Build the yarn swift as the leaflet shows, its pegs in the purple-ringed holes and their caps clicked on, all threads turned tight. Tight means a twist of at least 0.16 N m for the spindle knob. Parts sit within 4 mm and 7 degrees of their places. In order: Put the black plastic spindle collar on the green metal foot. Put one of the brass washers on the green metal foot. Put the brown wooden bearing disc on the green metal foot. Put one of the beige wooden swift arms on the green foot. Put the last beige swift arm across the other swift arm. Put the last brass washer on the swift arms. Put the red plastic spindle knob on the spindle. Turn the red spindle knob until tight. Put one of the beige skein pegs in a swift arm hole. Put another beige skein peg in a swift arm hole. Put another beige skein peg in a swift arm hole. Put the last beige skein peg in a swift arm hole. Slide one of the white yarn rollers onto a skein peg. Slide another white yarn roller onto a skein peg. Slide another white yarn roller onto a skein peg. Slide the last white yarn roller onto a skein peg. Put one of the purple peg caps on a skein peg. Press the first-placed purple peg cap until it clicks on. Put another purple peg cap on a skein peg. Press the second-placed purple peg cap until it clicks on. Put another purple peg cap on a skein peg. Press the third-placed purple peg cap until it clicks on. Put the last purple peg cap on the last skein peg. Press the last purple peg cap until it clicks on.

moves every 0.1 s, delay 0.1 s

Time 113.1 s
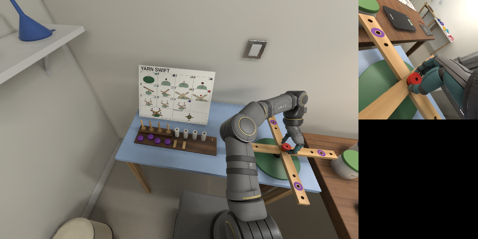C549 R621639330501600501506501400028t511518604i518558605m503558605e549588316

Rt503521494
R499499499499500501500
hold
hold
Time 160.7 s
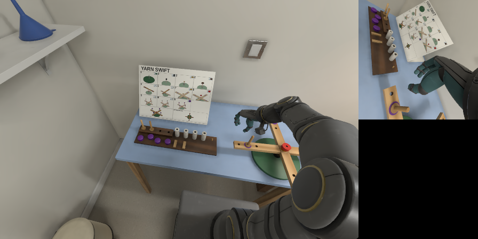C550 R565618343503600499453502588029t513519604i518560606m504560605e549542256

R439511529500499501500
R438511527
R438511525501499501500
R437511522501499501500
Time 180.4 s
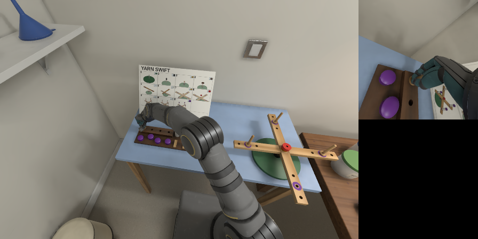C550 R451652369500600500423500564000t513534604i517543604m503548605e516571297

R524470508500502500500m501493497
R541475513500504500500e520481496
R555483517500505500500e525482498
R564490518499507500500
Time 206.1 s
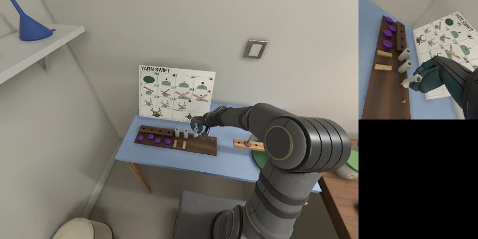C550 R523643356500600500436500576017t513523604i518552605m504553606e552547278

R546456483500505500500
R553462480500506500500t501509498i499495499
R557467479499506501500t501510497m500496498
R559470479499507500500t501511497
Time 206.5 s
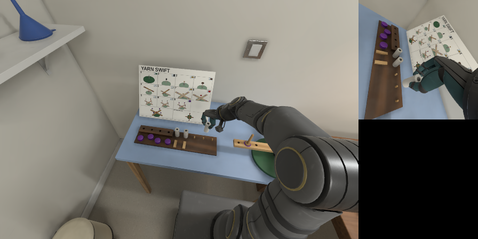C550 R537627351500600501440500580017t513524604i518552605m504553606e549543264

R559471479499507500500i500494498
R559471479500507500500m500495498
R558472479500506500500
R556473479500505500500
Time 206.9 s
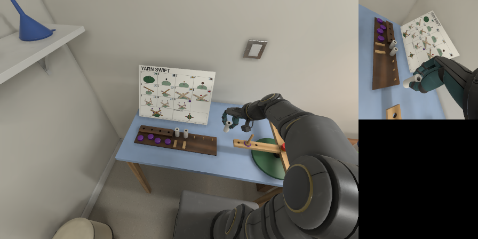C550 R559616343500600500447499585016t513524604i518552605m504553605e546542255

R550476482499504500500
R542480485499503500500
R531485489499502500500t501509498i499495499m500496499
R523489492t501507498i499497499
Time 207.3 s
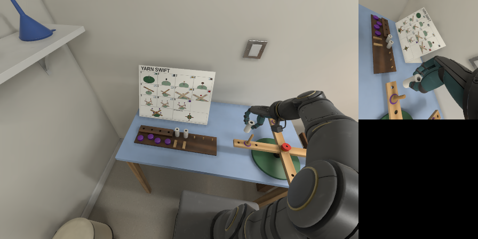C549 R574610340499600500452500588016t513524604i518552605m503553605e546543257

R515493495500501500500
R510495497i500496499
hold
R503499500
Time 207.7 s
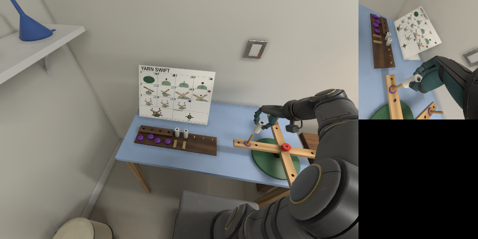C549 R581607337499600500453500588017t513524604i518553605m503553606e547543257

hold
hold
hold
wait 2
R498508502500500498500
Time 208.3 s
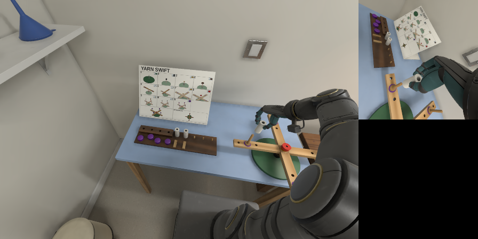C549 R581607337500600500453500588017t513524604i518553605m503553606e547543257

R496517503500500497500
R495525503
R497529503
R499531502
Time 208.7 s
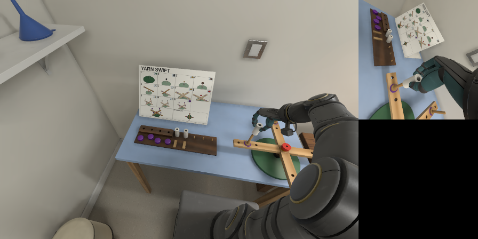C550 R580612336502600500452501588017t513524604i518553605m503553606e549542255

R501531501
R501531500
R501531499
R501529500
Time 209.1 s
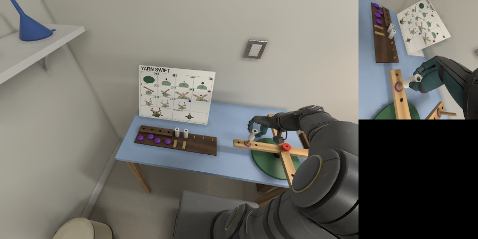C549 R580623338502600500453501588017t513524604i518553605m503553606e550544261

R502525500
R501516500
Rt500507499
hold
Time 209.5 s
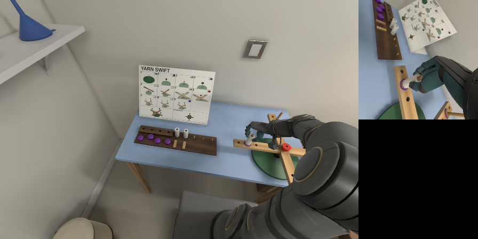C549 R580632338502600500453501588017t513524604i518553605m503553606e552544264

hold
hold
R501499501t500505499i500497499m500498499
R501498501t500502500i500499500m500499500
R501497501t500499500i500501500m500501500
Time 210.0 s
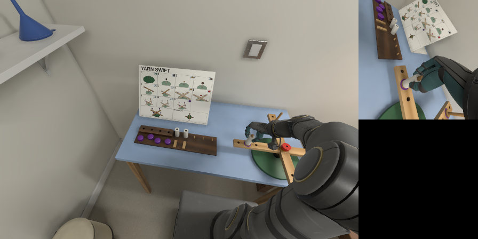C549 R580631338502600500453501588017t513524605i518552605m503553606e552544264

R501494500t500499500i500502500m500501500
R500487500t500498500i500502500m500502500
R499479500t500498500i500503500m500503500
R495472503t500495500i500506500m500506500
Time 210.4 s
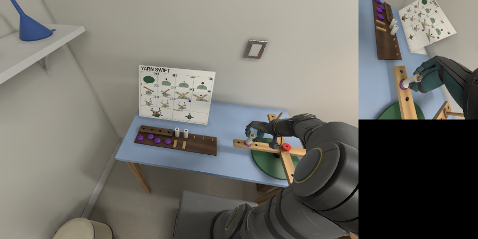C549 R580629338502600500453501588020t513522605i518554606m503555606e552544263

R488472506500499500500i500507500m500506500
R472485514500498501500
R457502521500496501500i500502500
R445515525500495501500
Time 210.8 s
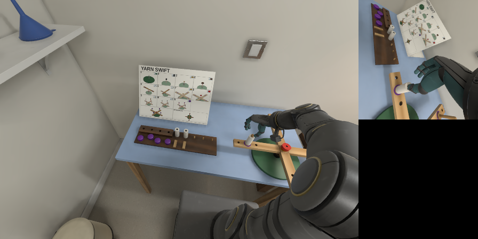C549 R576621340502600500452501588031t513517605i518561606m503561606e549543260

R440521525500495501500
R439523524500494501500
R439523523500494501500
R438524522500493501500
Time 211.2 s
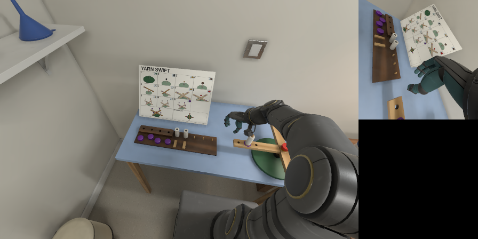C550 R554627347501600500445501584032t513517605i518562606m503562606e549543262

R438523520500493501500
R437523519500494501500
R438523517500494501500
R443521515501495500500
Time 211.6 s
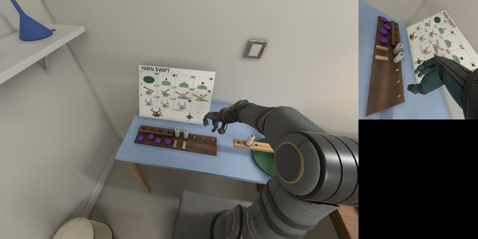C550 R532635354500600499439501579032t513517605i518562606m503562606e549545271

R450518512501496500500
R461514509
R470510507500499501500
R480507505500499501500
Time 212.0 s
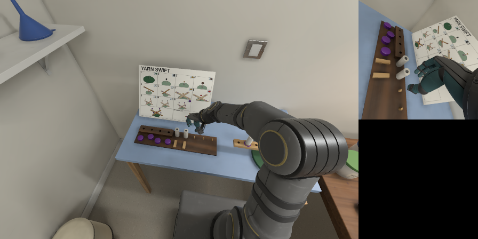C550 R517641357501600500436501577032t513517605i518562606m503562606e548547278

R487504503
R493503502
R497501501
hold
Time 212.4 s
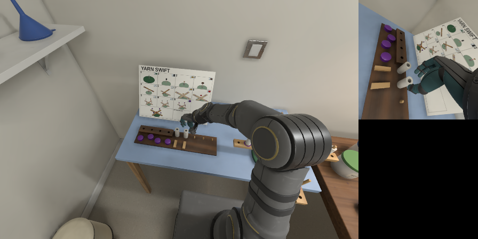C550 R511643359500600500435500576032t513517605i518562606m503562606e547549281

hold
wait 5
R501499499
hold
hold
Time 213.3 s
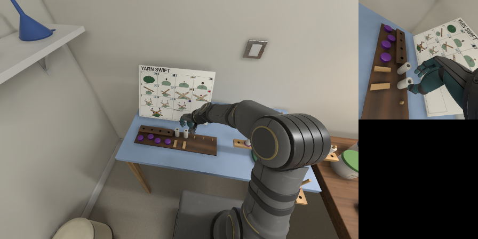C550 R510643359500600500435500576032t513517605i518562606m503562606e547549281

R501500500
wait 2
R501511500
R501522500
R501527500
R501523501
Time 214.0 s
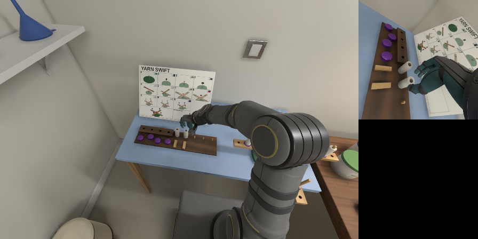C550 R510646359500600500435500576032t513517605i518562606m503562606e548550283

R501514500
hold
hold
hold
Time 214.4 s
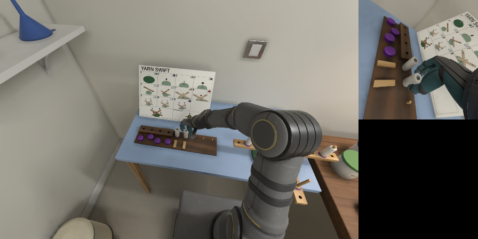C550 R510652359500600500435500576032t513517605i518562606m503562606e550552287

Rt500505500i500496500m500496500
Rt500507500i500494500m500494500
Ri500494500m500494500
Rt500506500i500494500m500493500
Rt500505500i500494500m500493500
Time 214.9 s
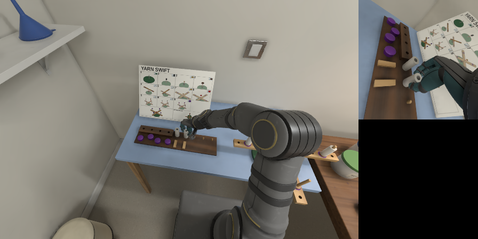C550 R510652359500600500435500576021t513523605i518556606m503557606e550552287

Rt500501499i500498499m500498499
Rt500506498i499497498m501498498
Rt501510497i499495498m501497498
R500498500t501513496i499493498
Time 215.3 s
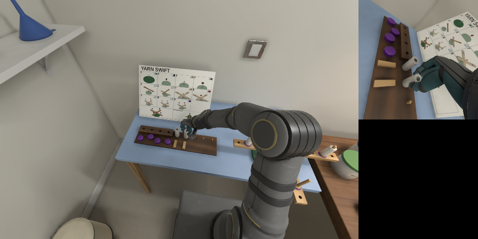C550 R510652359500600500435500576018t513523605i518554605m503554606e550552287

R500490500
R502480501m500496498
R510470501500501500500t500507498i500495499
R520465502500503500500
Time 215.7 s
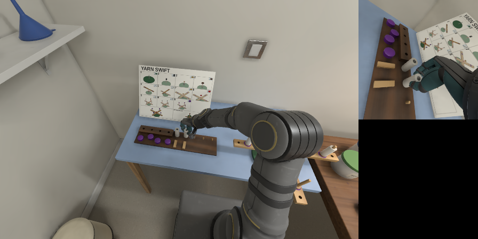C550 R511648359500600500435500576016t513525604i518554605m503554605e548550283

R537467502500506500500m500496499
R552472504500508500500m500497499
R562477504500510500500
R566479505500511500500
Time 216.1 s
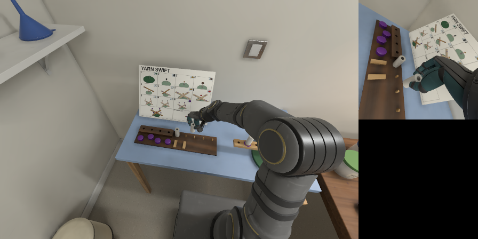C550 R524637360500600500441500580017t513524604i518553605m503554605e550546275

R566480505500512500500
R566480505500512500500
R566480505500513500500
R567479505500514500500
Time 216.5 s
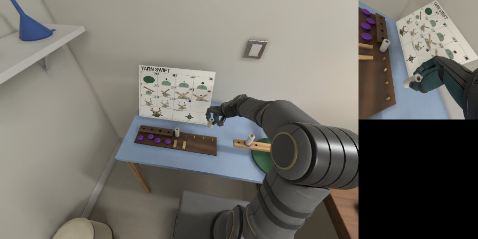C550 R546630361500600500452500588017t513524604i518553605m503554605e552545272

R567479505499515500500
R566480505499515499500
R566480505500515499500
R566480505500514499500
